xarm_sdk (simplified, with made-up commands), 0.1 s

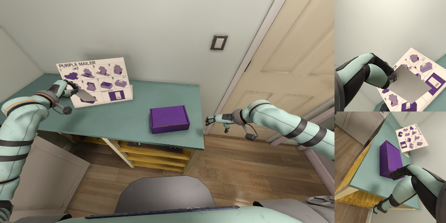R 362 -264 148, 7 -5 -100, 53 85 0, 80, tips 12 -7 104, 18 86 105, 4 86 105. L 511 391 288, 64 -1 -77, -77 1 -64, 0, tips 13 -36 102, 17 -42 104, 6 -42 104. Base. Head -3 49. Camera 87 -8 623, 63 -3 -77, -5 -100 0
right.set_servo_cartesian([362.3, -264.1, 147.7, -180.0, 5.0, 148.0])
right.set_gripper_position(849)
right.move_thumb(12.2, -7.1, 103.8)
right.move_index(17.8, 85.8, 105.0)
right.move_middle(3.6, 86.0, 105.4)
left.set_servo_cartesian([510.6, 391.0, 288.3, -140.0, 0.0, -90.6])
left.set_gripper_position(0)
left.move_thumb(12.7, -35.7, 101.5)
left.move_index(17.4, -41.6, 103.9)
left.move_middle(5.5, -42.4, 104.2)
base.move(0.0, 0.0, 0.0)
head.move(-2.9, 48.6)

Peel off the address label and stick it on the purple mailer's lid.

right.set_servo_cartesian([362.5, -262.5, 148.2, -179.9, 5.1, 148.0])
right.move_thumb(12.3, -7.2, 103.7)
right.move_middle(3.6, 86.2, 105.4)
left.set_servo_cartesian([510.8, 392.9, 287.7, -140.0, 0.1, -90.6])
left.move_thumb(13.8, -56.9, 90.4)
left.move_index(15.6, -18.9, 88.1)
left.move_middle(3.9, -31.4, 97.1)
base.move(-5.7, -39.0, 0.8)
